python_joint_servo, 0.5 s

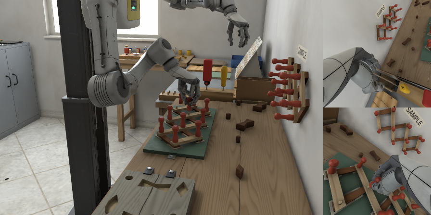R joints 8 29 -74 128 -26 -103 86, 362 -110 918, 5 -4 -100, 97 -25 6, 4, tips 17 40 134, 25 60 135, 6 60 135, -11 47 60. L joints 39 73 -47 128 64 -54 19, 562 249 1108, 0 0 -100, -71 71 0, 46, tips 13 -20 134, 26 -82 135, 6 -81 135, -11 -43 71. Torso joints 894. Camera 413 -1218 1275, -14 94 -33, 99 14 0
right.servo_j([0.133, 0.509, -1.285, 2.243, -0.455, -1.805, 1.493])
right.gripper.move(0.004)
right.move_thumb(0.017, 0.040, 0.134)
right.move_index(0.025, 0.060, 0.135)
right.move_middle(0.006, 0.060, 0.135)
right.move_ring(-0.011, 0.047, 0.060)
left.servo_j([0.677, 1.266, -0.820, 2.239, 1.124, -0.935, 0.335])
left.gripper.move(0.046)
left.move_thumb(0.013, -0.020, 0.134)
left.move_index(0.026, -0.082, 0.135)
left.move_middle(0.006, -0.081, 0.135)
left.move_ring(-0.011, -0.043, 0.071)
torso.move(0.894)

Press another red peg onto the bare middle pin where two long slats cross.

right.servo_j([0.095, 0.554, -1.268, 2.247, -0.462, -1.691, 1.549])
right.gripper.move(0.000)
right.move_thumb(0.014, 0.048, 0.131)
right.move_index(0.025, 0.056, 0.134)
right.move_middle(0.006, 0.056, 0.133)
left.servo_j([0.677, 1.266, -0.820, 2.238, 1.125, -0.935, 0.334])
left.gripper.move(0.045)
left.move_ring(-0.011, -0.044, 0.071)
